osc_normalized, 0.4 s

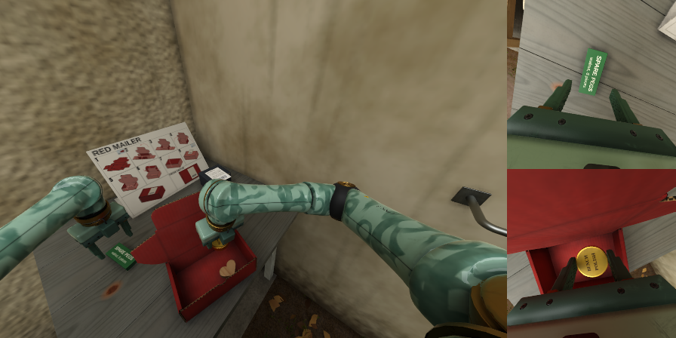R 470 -78 116, 28 6 -96, 16 -99 -2, 54. L 613 208 86, 5 6 -100, 63 -77 -1, 71. Base. Head -26 34. Camera 161 -38 556, 75 -36 -56, -43 -90 0

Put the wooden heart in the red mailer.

[0.006, 0.005, -0.073, 0.000, 0.000, 0.000, 0.19, 0.012, 0.014, -0.072, 0.000, 0.000, 0.000, -0.28, 0.000, 0.000, 0.000, 0.000, 0.000]
